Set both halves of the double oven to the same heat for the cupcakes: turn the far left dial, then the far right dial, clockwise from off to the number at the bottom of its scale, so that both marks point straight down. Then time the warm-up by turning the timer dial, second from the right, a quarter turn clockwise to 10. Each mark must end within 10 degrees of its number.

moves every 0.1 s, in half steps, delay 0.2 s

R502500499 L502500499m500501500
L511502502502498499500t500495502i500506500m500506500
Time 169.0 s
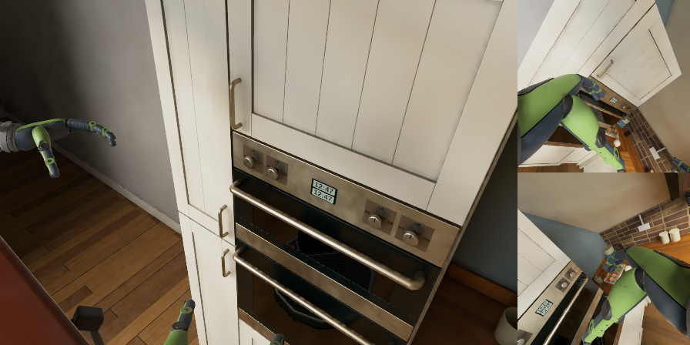C536 R495618321540543581590500456118t515472641i523610644m506610644e361629287 L413607409582524449446506416118t515527641i523390644m506390644e299652361

L526506506505498497500t500489502i500512500m500512500
L555516516510492490500t500489502i500512500m500512500
L587528527519488485500t500491503i500512500m500512500
L614540535528480481500t500491501i500512500m500512500
L630550541538472478500t500491500i500512500m500512500
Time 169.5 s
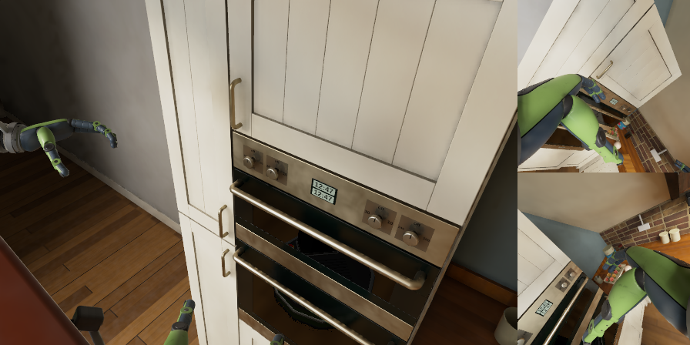C536 R495618321540543581590500456118t515472641i523610644m506610644e361629287 L420609412585523452449512415098t515516644i523403644m506403644e299652363

L631556538548466479500t500495498i500512500m500512500
R501500497 L627560536555460481500t500498498i500512500m500512500
L619562532560454485500i500512500m500512500
L615562530566450491500t500492499i500505500m500505500
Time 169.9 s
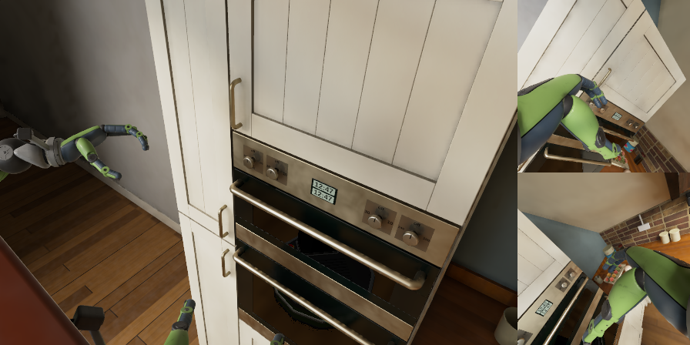C536 R496618321540543581590500456118t515472641i523610644m506610644e361629287 L439617419593522469463534414080t515512646i523417644m506416644e302648372

L610564526570446496500t500489502i500505500m500505500
L607562525574444502500t500488502
L600562526573442508500t500488502
L595558529570442513500t500496501i500504500m500502500
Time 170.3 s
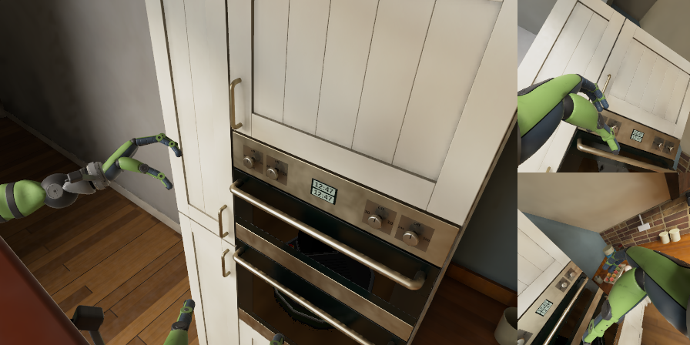C536 R495618321540543581590500456118t515472641i523610644m506610644e361629287 L459627426597522505489566426062t515502644i523426644m506425644e316638372

L590554532565444516500t500485502i499511497m500506498
L589550538559446522500t500497500i500499500m500499500
L588546543553448524500t500489501i500503499m500502499
L587540549547452526500t500504499i501493501m500496501
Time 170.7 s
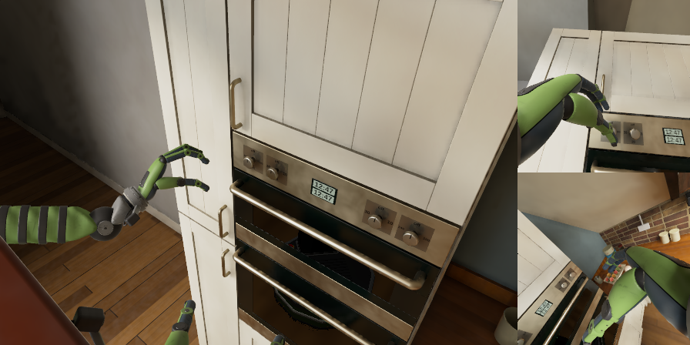C536 R496618320540543581590500456118t515472641i523610644m506610644e361629287 L474637433588519544502590456043t515490647i523434642m506430643e342627369

L575532548536460521500
L557520543526470516500i500496501m500498501
L534510528516482509500
L516502513
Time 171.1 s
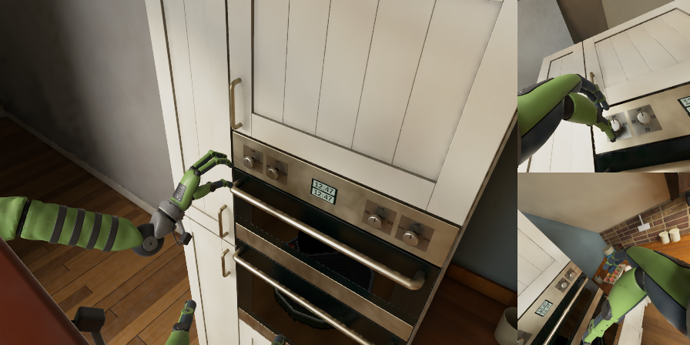C536 R496618321540543581590500456118t515472641i523610644m506610644e361629287 L488643443569515571497598482048t515491646i523428643m506427644e362623383

L504498502504498502500
hold
hold
hold
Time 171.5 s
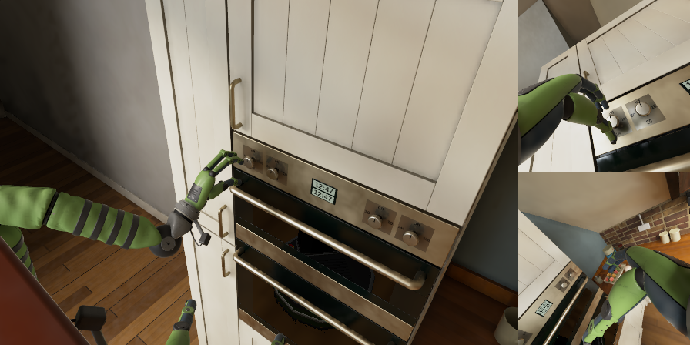C536 R496618321540543581590500456118t515472641i523610644m506610644e361629287 L490644445566514574495599486049t515491646i523427644m506427644e366624388

hold
hold
L498498497
L497498495
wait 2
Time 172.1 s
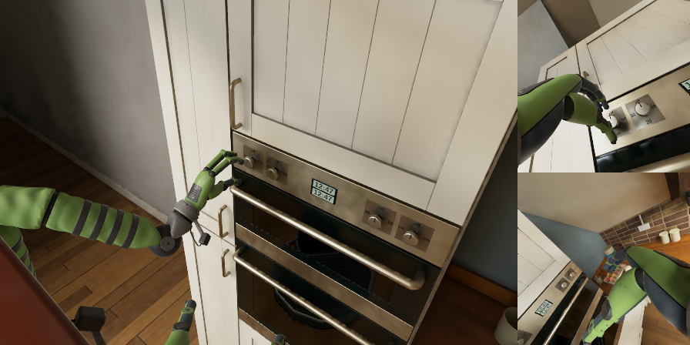C536 R496618321540543581590500456118t515472641i523610644m506610644e361629287 L490644445566514574495599486049t515491646i523427644m506427644e365624387

hold
L500496500
L504494509
L511492519
L517492532
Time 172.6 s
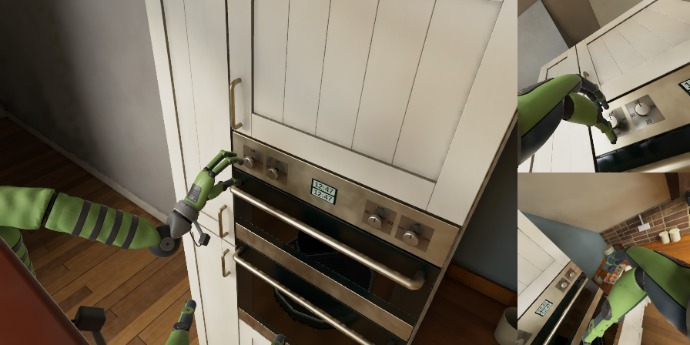C536 R496618321540543581590500456118t515472641i523610644m506610644e361629287 L491644445566514574495599486049t515491646i523427644m506427644e365624387

L523492537
L522494536
L519496528t500497500i500503500m500503500
L513498518t500491501i500508500m500509500
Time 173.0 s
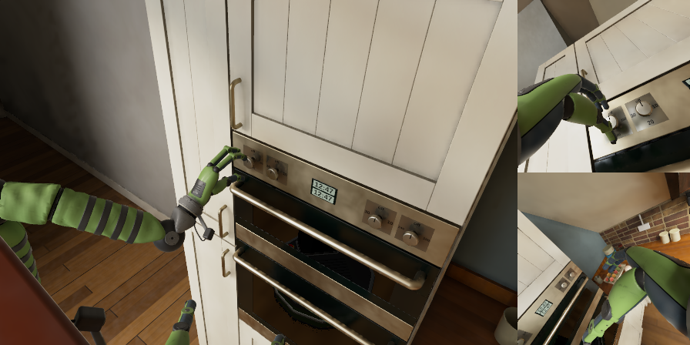C536 R496618321540543581590500456118t515472641i523610644m506610644e361629287 L494643450566514574495599486049t515491646i523427644m506427644e368625394

L510496510t500488501i500512500m500512500
L506498508t500496500i500503499m500501499
Lt500483501i499510497m500504498
L501498502t500494500i499505499m500503499
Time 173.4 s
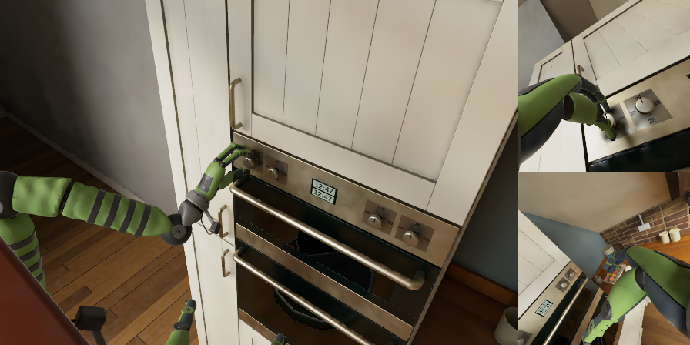C536 R496618321540543581590500456118t515472641i523610644m506610644e361629287 L496643454566514574495599486030t515482647i523437644m506437644e370625398

Lt501478500i498514496m500510498
Lt502463497i497522492m500512496
Lt503458495i497523490m500512495
Lt503457495m500512496
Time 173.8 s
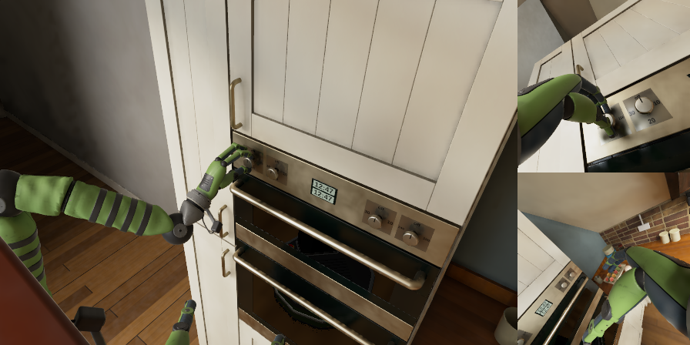C536 R496618321540543581590500456118t515472641i523610644m506610644e361629287 L497642454566514574495599486027t515480647i523439643m506438643e370626399

Li497522491
Lt504461496i497521492
L499498503505500504500t504462496i498520492
L499498503510500510500t504464496i498519492m499511495
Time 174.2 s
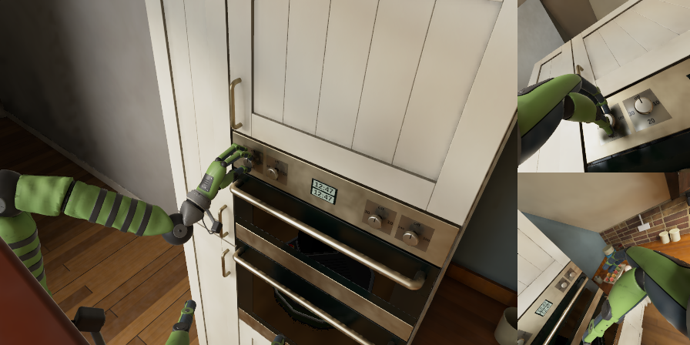C536 R496618320540543581590500456118t515472641i523610644m506610644e361629287 L497643453566514574495599486024t514479647i522441643m506439643e370626399

L499498503519498524500t504465497i498518493m499511496
L501498502529498538500t504468498i497516494m500510496
L501496502543496555500t504470499i497514495m500509497
L502498499555498569500t504472499e488488419
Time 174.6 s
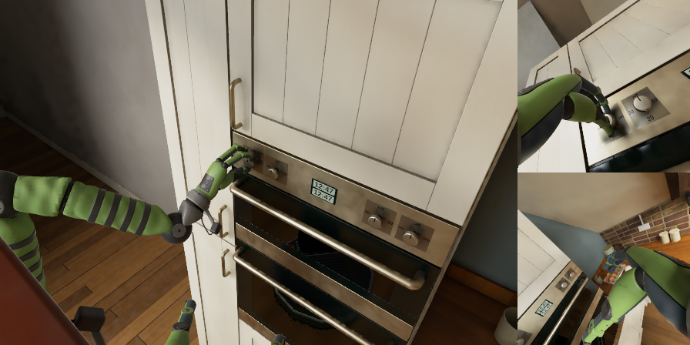C536 R496618321540543581590500456118t515472641i523610644m506610644e361629287 L497643453564514576482598497024t514479647i524441643m506439643e369625396

L502498499561496577500i497513495
L502498499563496581500t504468498i497515495
L502500499564496582500t503467497i498516494m500509496
L502500499567498583500t503466497i498516494
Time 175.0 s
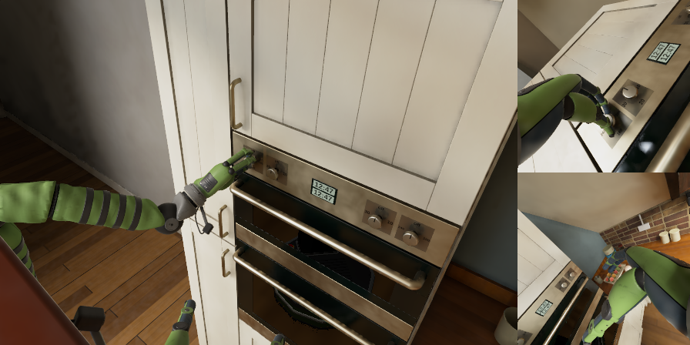C536 R496618321540543581590500456118t515472641i523610644m506610644e361629287 L497643453557513581448582524024t515480647i523441643m505440643e367623383

L502500499567498583500
L502500499567498583500t503470499i497514495m500508497
L500500500567498583500t503473499i497513495m500507497
L500502500567498583500t503474499
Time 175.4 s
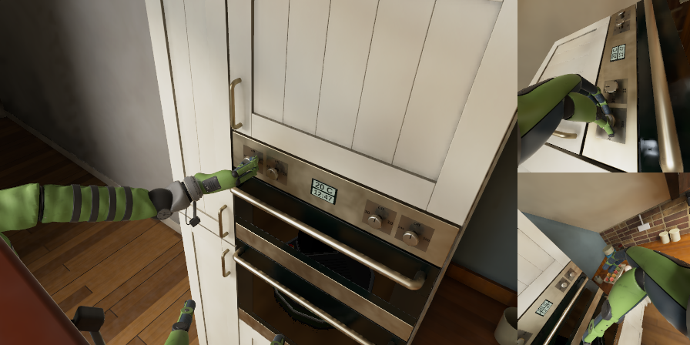C536 R496618321540543581590500456118t515472641i523610644m506610644e361629287 L497643453552505585418530548024t515479647i523441643m505440643e365623375

L500502500566500581500t503473499i498513495
L500502500566500581500t502472499
L498502501566500581500
L499500503568500582500
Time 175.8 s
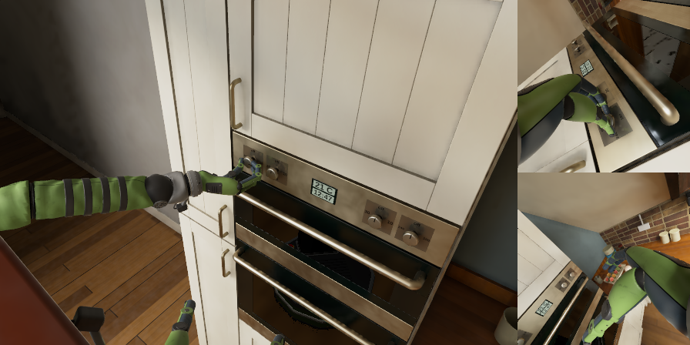C536 R496618321540543581590500456118t515472641i523610644m506610644e361629287 L497643453551497586416480550024t516479647i523441643m505441642e363623375

L499500503568500582500t502471499i498514495
L499500503567502583500
L499500503566502581500t502469498i498515494
L499500503566502581500t502464496i498518493m500509497
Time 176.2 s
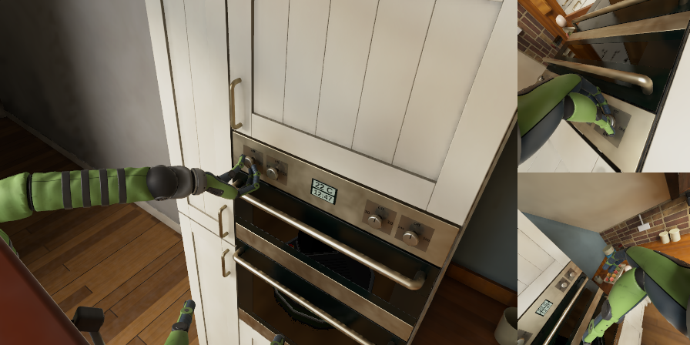C536 R495618320540543581590500456118t515472641i523610644m506610644e361629287 L496643453555488583437429532023t515479648i523441643m505440642e363623382

L499498503559502576500t503460495i497520492m500510496e528502530
L499498503553500566500
L499498503540500550500t503464497i497518493m500509497
L501498502529500536500t502467497i498517493m501508496
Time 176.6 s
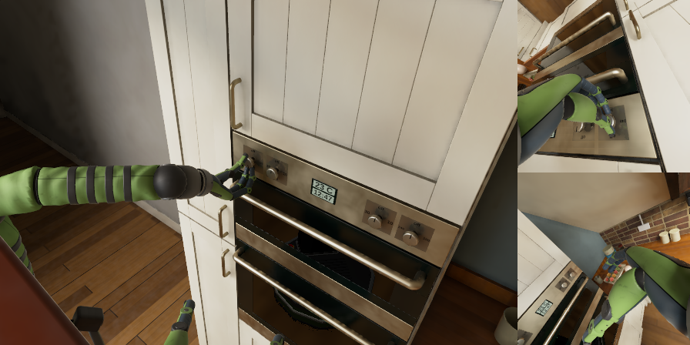C536 R495618321540543581590500456118t515472641i523610644m506610644e361629287 L496643454562486577474403503023t515478647i523441643m505440643e366624388

L501498502516500520500t502469498i498516494m501508497
Lt502470498i497515494
Lt502471498m500508497
Li497514495
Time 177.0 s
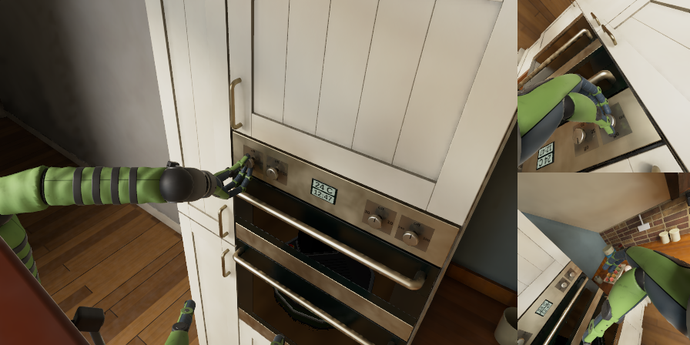C536 R496618321540543581590500456118t515472641i523610644m506610644e361629287 L496643454564486575490401490023t515478647i524441643m506440643e368624389

hold
hold
L502500499t502483500i499509497m500505498
Lt500497500i500502500m500501500
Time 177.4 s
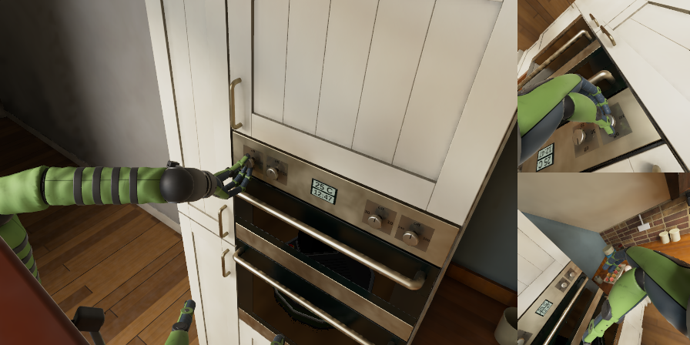C536 R496618321540543581590500456118t515472641i523610644m506610644e361629287 L496643454564486575490401490023t515479647i523441643m506440643e368624389

Lt500501500i500499500m500499500
Lt500501500i499498500m500498500
Lt500501500i499498500m500497500
L498498497t500501500i500497500m500497500
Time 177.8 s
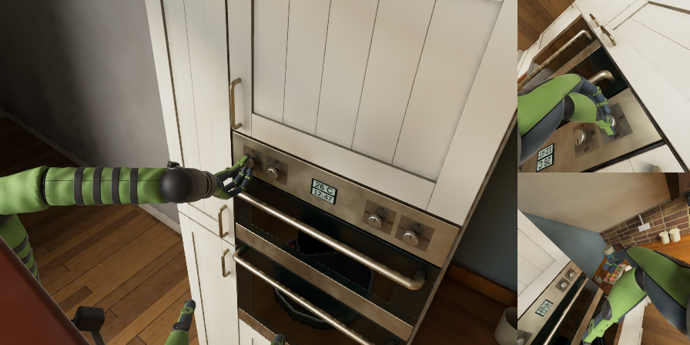C536 R496618321540543581590500456118t515472641i523610644m506610644e361629287 L496643454564486575490401490027t515481647i523439643m506439643e368624389

L491498487t500507500i500491500m500492500
L482498474499502498500t500512499i500487500m500490500
L483498454490504490500t500510499i500491500
L491498438476506475500t500504499
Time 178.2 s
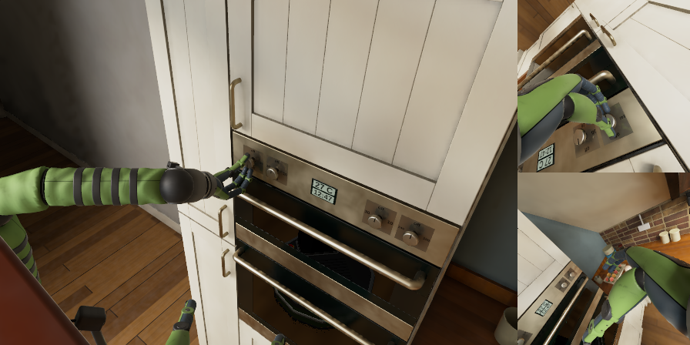C536 R496618321539543581590500456118t515472641i523610644m506610644e361629287 L495643451565486575489401491046t515490646i523428643m506429643e367624388

L514498425456514457500m500499501
L534500418437520444500
L554500416422528437500
L567500417413530434500
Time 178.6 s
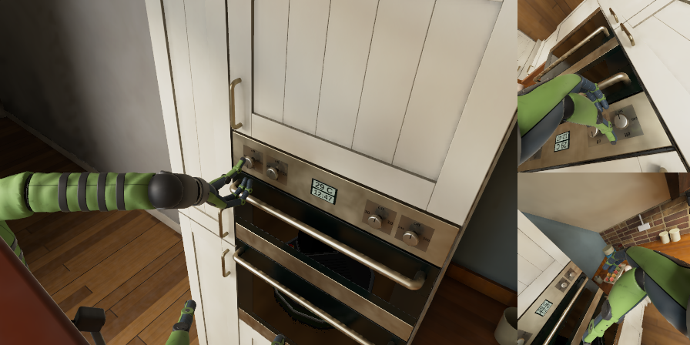C536 R496618321539543581590500456118t515472641i523610644m506610644e361629287 L497643441567488574471405511049t515491646i523427643m506427644e362623385

L576500421407530436500
L580498423406528438500
L579498428412524447500
L574498434421518452500
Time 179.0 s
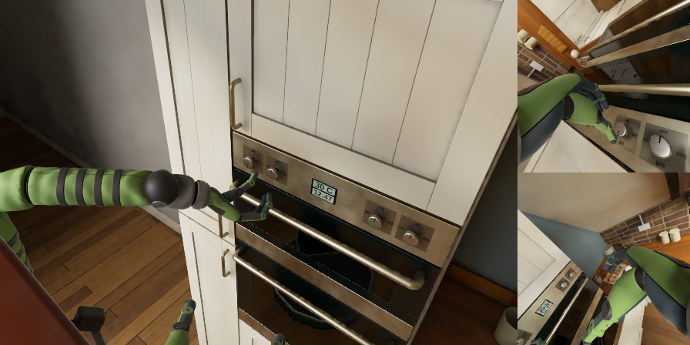C536 R496618321539543581590500456118t515472641i523610644m506610644e361629287 L510644426576500564446445564049t515491646i523427643m506427644e360625395

L562500445436512464500
L550500456449508472500
L542498459455508477500
L544498458454506476500
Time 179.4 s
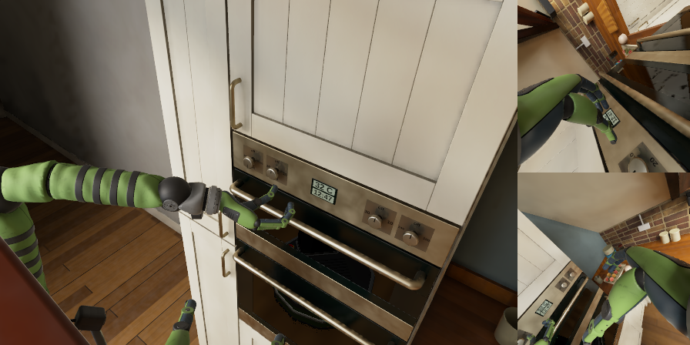C536 R496618321540543581590500456118t515472641i523610644m506610644e361629287 L519644418581506559443480580049t515491646i523427643m506427644e366627405

L556496447443504471500
L572496436429502464500
L587494423414498457500e598518522
L596494414405492451500e621524516
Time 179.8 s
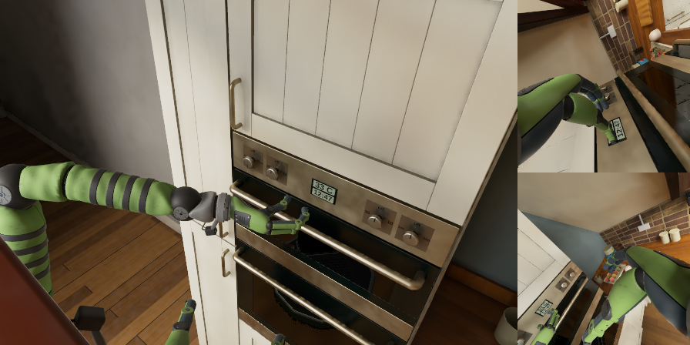C536 R496618321540543581590500456118t515472641i523610644m506610644e361629287 L530644409584512553446521581049t515491646i523427643m506427644e374629410

L604492404400486447500
L609494398397480442500
L605496406404474442500
L597496411413468441500
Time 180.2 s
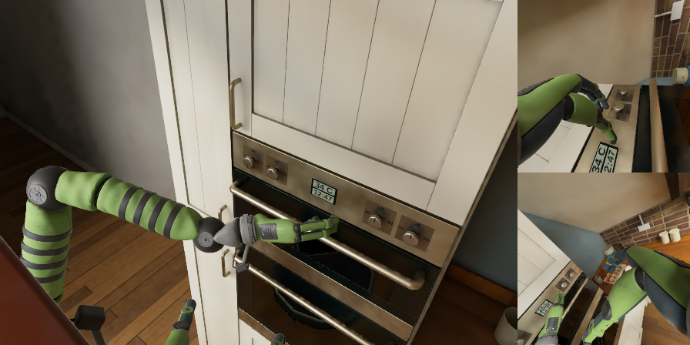C536 R496618321540543581590500456118t515472641i523610644m506610644e361629287 L545644396584517551452568556049t515491646i523427643m506427644e395634411

L590494419423466441500
L583494426433464442500
L575494436441466443500
L567496449450470445500
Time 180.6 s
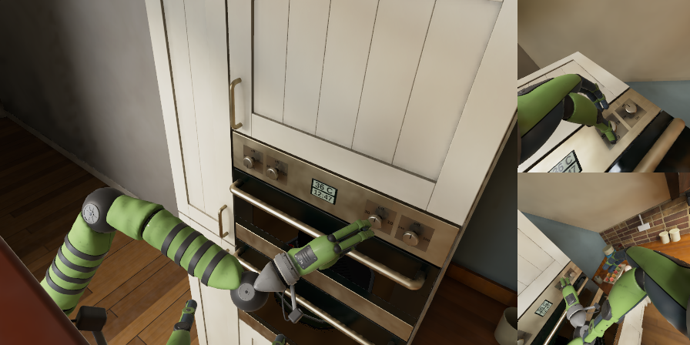C536 R496618321540543581590500456118t515472641i523610644m506610644e361629287 L561643383580517557473596509049t515491646i523427643m506427644e426645402

L560496464456474447500
L553496475461478451500
L544496487468484457500
L534498496475490464500
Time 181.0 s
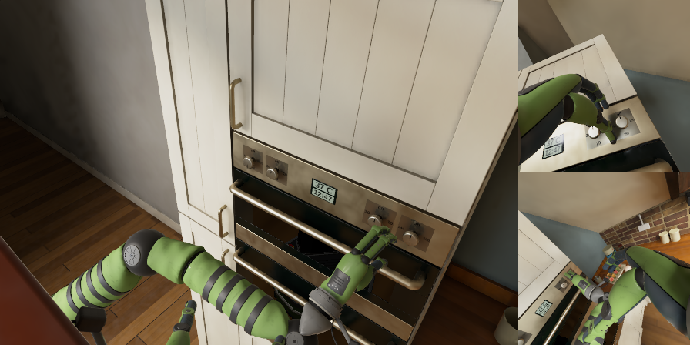C536 R496618320540543581590500456118t515472641i523610644m506610644e360629287 L572643376574513566502598479049t515491646i523427643m506427644e447662384

L522498504483496475500
hold
hold
hold
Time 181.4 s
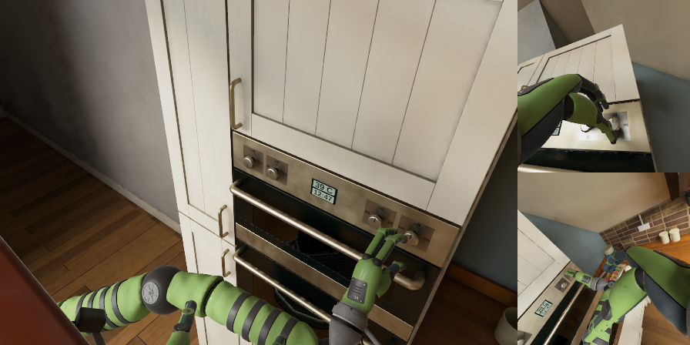C536 R496618320540543581590500456118t515472641i523610644m506610644e360629287 L577643376573509567518593467049t515491646i523427643m506427644e454672374

hold
hold
hold
hold
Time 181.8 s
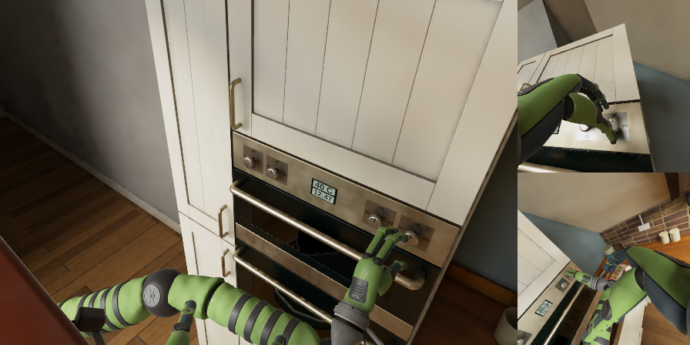C536 R496618320540543581590500456118t515472641i523610644m506610644e360629287 L577642376573509567519593467049t515491646i523427643m506427644e454673374

L496496501
hold
hold
hold
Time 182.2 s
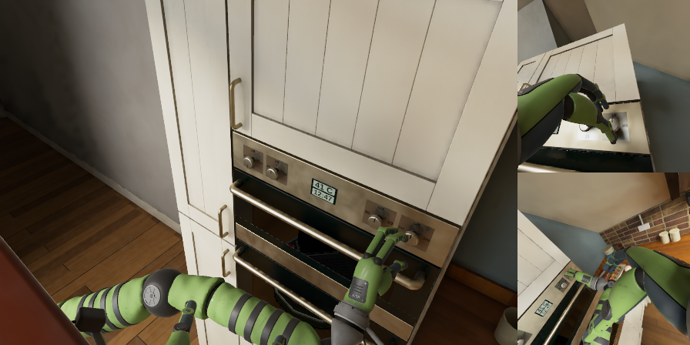C536 R496618320539543581590500456118t515472641i523610644m506610644e360629287 L577642376573509567519593467049t515491646i523427643m506427644e454672374

L505498511
L515500521499498498500
L524500535
L526500538
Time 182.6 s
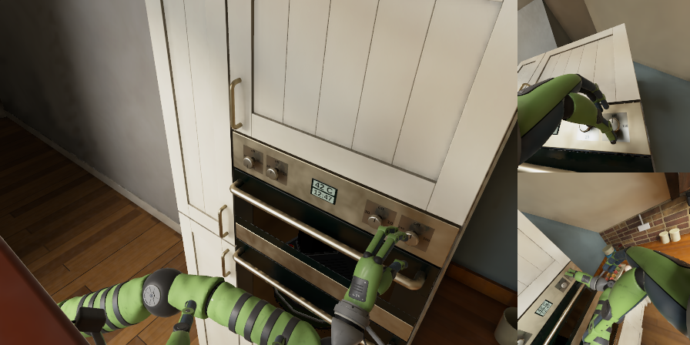C536 R496618320540543581590500456118t515472641i523610644m506610644e360629287 L578642378573509568519592467049t515491646i523427643m506427644e455673373

L524498535
L518498529t500497501i500502501m500503500
L512498521t500491501i500507501m500509500
L507498514t500488501i500511501m500512500
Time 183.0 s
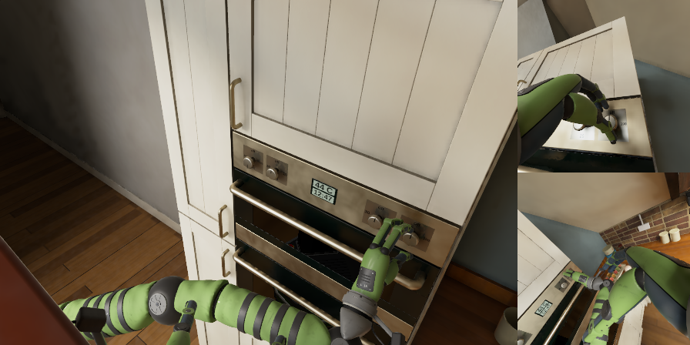C536 R496618320540543581590500456118t515472641i523610644m506610644e360629287 L583643384573509568520592467047t515490646i523428644m506429644e457678371

L504498509t500489500i500512500m500507500
L502498506t500497500i500506500m500506500
Lt500496500i499504498m500503498
Lt501479500i498511495m500507497
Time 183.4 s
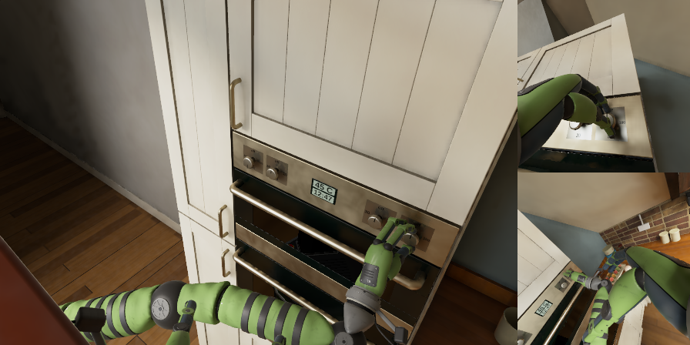C536 R496618320540543581590500456118t515472641i523610644m506610644e360629287 L584642385573509568520592467029t515482647i523438645m506438644e458680371

Lt502462498i497519491m500510495
Lt503457496i497521491m499512495
L498498504t503457495i497521491m499514494
Li497521492
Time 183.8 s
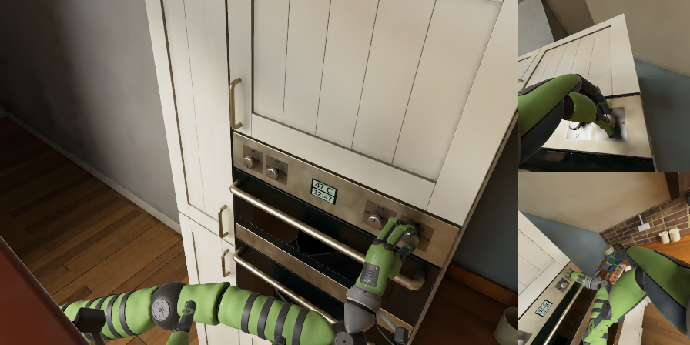C536 R496618320540543581590500456118t515472641i523610644m506610644e360629287 L584643385573509568520592467024t514479647i522441642m506439643e458680370

L497498507502500503500t504460495i498520492
L497496507507498510500t505462496i498519493m501514495
L497496507516498520500t505465497i498518493m501513495
L499496506527496535500t504468498i497515495m500512496
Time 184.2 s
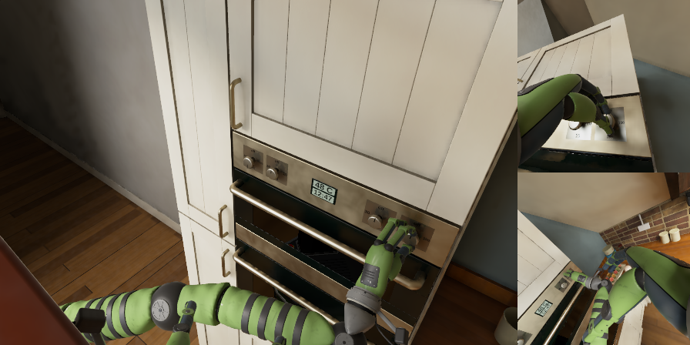C536 R496618320539543581590500456118t515472641i523610644m506610644e361629287 L584643385573509568518593468023t513479647i523442642m505439643e458679371

L499496503538494552500t504471499i498513496m500511496
L501494502548490566500t504473499i498512496
L501494502557490575500t504475499i498511496m500510496
L503496501562490579500t503476499
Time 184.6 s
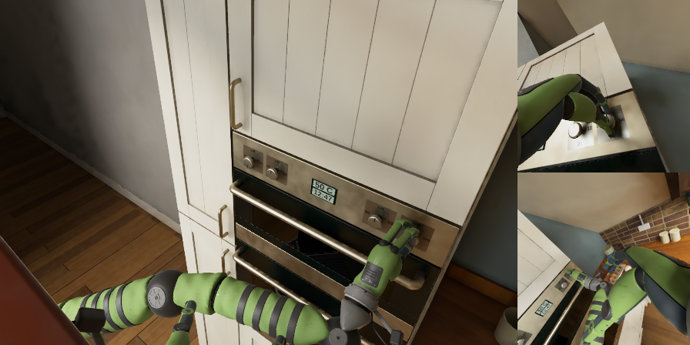C536 R496618320539543581590500456118t515472641i523610644m506610644e361629287 L584642385567514573490599490024t514479647i524442643m506439644e455673376

L503498501565490579500t503477500i498510497m499509497
L503500501565490577500m500508497
L501500502564492575500i498509497
L502500503562494572500i498510497e483476514
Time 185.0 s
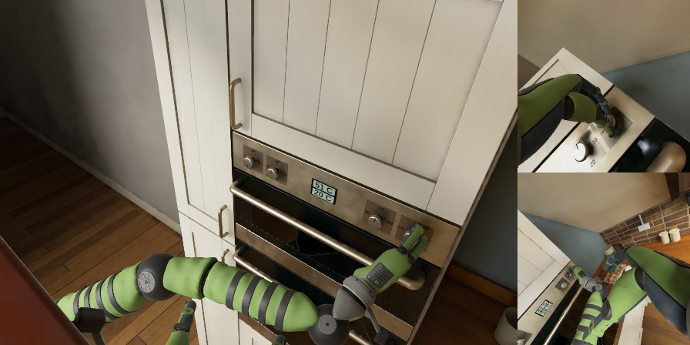C536 R496618320539543581590500456118t515472641i523610644m506610644e361629287 L584643384556512582449583523024t515480647i523442643m506440643e450666380

L501500504558494567500t502473499i498511496m500508497
L501500504554494560500t502471498i498513495
L501500504544496550500t502470498m500509496
L499498506532498536500
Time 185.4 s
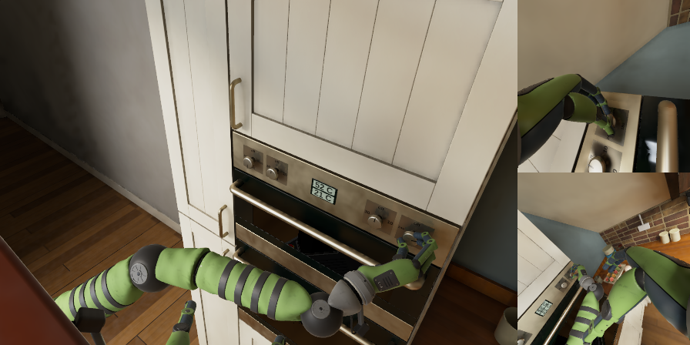C536 R496618320539543581590500456118t515472641i523610644m506610644e361629287 L584643384551505586426553541023t515480647i523442643m506441643e447662382

L499498506519500524500i498512496m500508497
L499496506511500512500t502472499
hold
Li499511496m500507497
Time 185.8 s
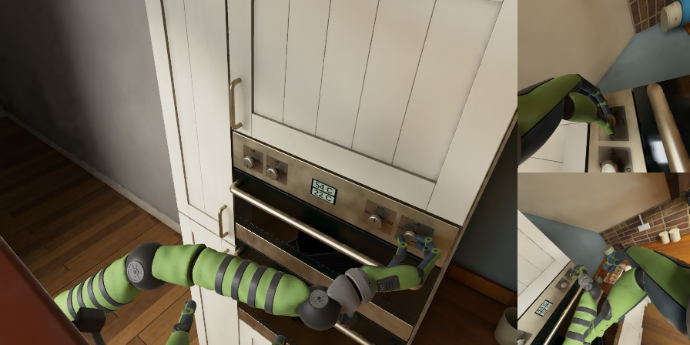C536 R496618320539543581590500456118t515472641i523610644m506610644e361629287 L584643384550500587418533547023t515480647i523442643m506441643e446660382

hold
hold
hold
L498496504t501481500i498507498m500505498
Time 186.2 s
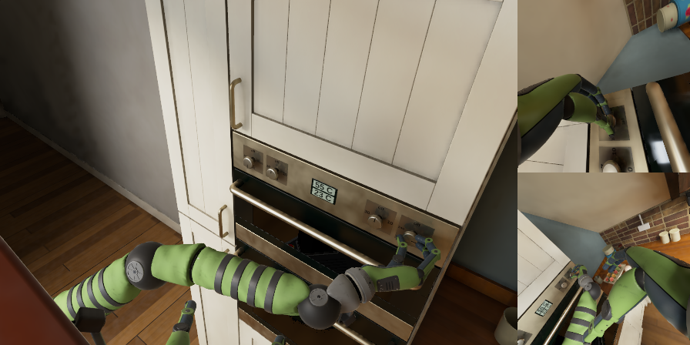C536 R496618320539543581590500456118t515472641i523610644m506610644e361629287 L584643384550500587418532547023t515480647i523442643m506441643e446660382

Lt500495500i499502499m500502499
Lt500501500i500499500m500499500
Lt500501500i500499500m500499500
Lt500501500i500498500m500498500
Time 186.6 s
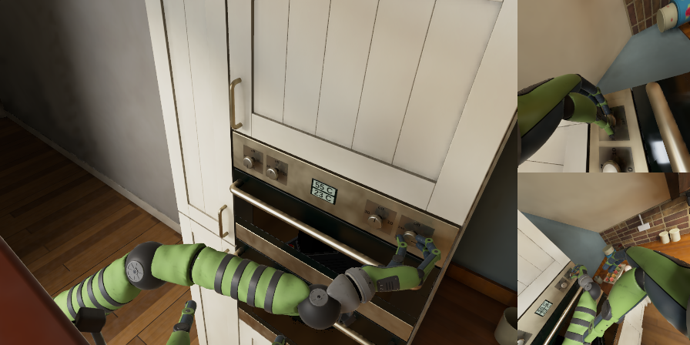C536 R496618320539543581590500456118t515472641i523610644m506610644e361629287 L584643384550500587418532547026t515481647i523441643m506440643e446660382

L494496502t500501500i500497500m500497500
L486498490t500506500i500492500m500491500
L476498475498500497500t500511499i500486500m500488500
L469496463484502484500t500509499i500488501
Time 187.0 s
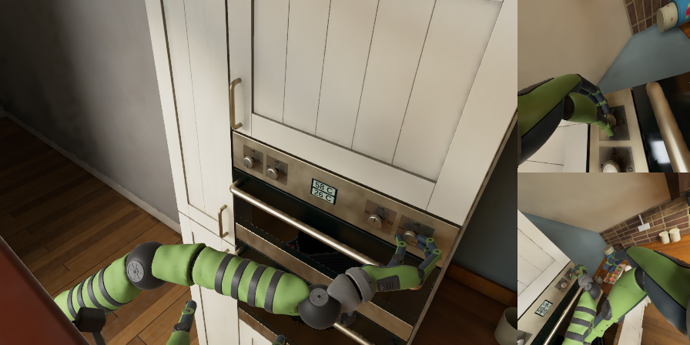C536 R496618321539543581590500456118t515472641i523610644m506610644e360629287 L583643384550500587418532547036t515486647i523435643m506434643e445660382

L467494459467502467500t500504499i500494501
L469494463448502449500i500500501
L471496469435502433500
L475496474428504424500
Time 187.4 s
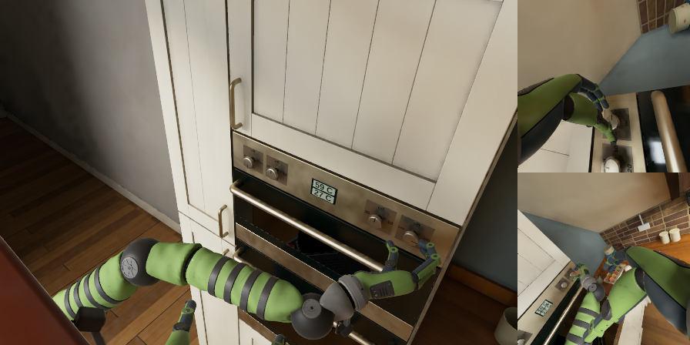C536 R496618321539543581590500456118t515472641i523610644m506610644e360629287 L579643378551506586424550542050t515491646i523426644m506427643e443658382

L478496479425504416500
L482496488425504409500
L489496498427504405500e542556473
L493498507430508402500
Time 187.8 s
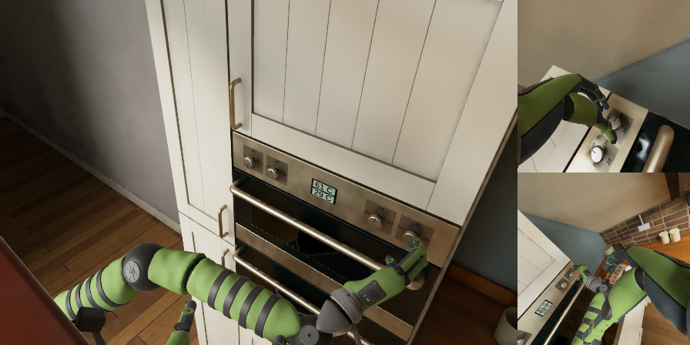C536 R496618320540543581590500456118t515472641i523610644m506610644e360629287 L576643374560517578463593507049t515491646i523427644m506427643e446661379

L501498519437510405500
L513500533450508425500
L524500542466506448500
L529498546482502474500
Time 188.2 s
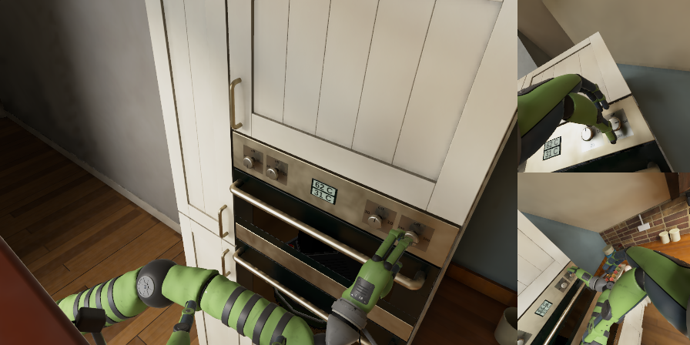C536 R496618320540543581590500456118t515472641i523610644m506610644e360629287 L578643377571512570511596473049t515491646i523427644m506427643e453670375

L527498542
L520498532
L515498521t500497500i500503500m500502500
L507498514t500491501i500509500m500508501
